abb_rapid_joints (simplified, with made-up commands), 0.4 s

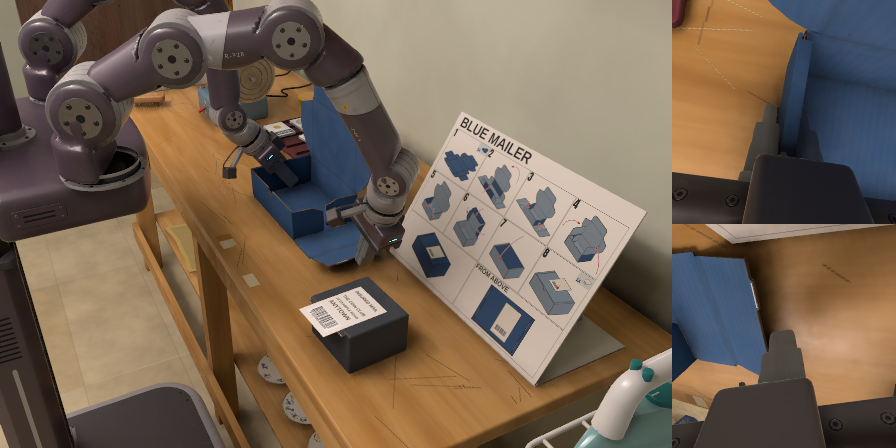R joints 26 59 11 82 29 42 -53, 469 -306 41, -1 36 -93, 6 -93 -36, 0. L joints -22 42 40 95 24 -34 -2, 487 73 27, 59 1 -81, 1 -100 0, 14. Torso joints 747. Base. Camera -54 -1175 724, 40 76 -52, 88 -47 0
T_ROB_R: MoveAbsJ [25.6,58.9,11.1,82.1,28.8,41.9,-53.1], v10, fine, tool0;
T_ROB_R: g_MoveTo 0.0;
T_ROB_L: MoveAbsJ [-21.7,41.8,39.9,95.5,23.9,-33.7,-1.7], v10, fine, tool0;
T_ROB_L: g_MoveTo 13.7;
Set_torso [746.5];
Set_base [0.0,0.0,0.0];

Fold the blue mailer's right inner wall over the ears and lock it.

T_ROB_R: MoveAbsJ [24.2,60.3,12.7,81.7,33.9,40.8,-54.0], v80, fine, tool0;
T_ROB_L: MoveAbsJ [-21.8,42.0,40.1,95.3,24.1,-34.3,-1.6], v10, fine, tool0;
T_ROB_L: g_MoveTo 9.9;
Set_base [-0.1,0.0,0.0];
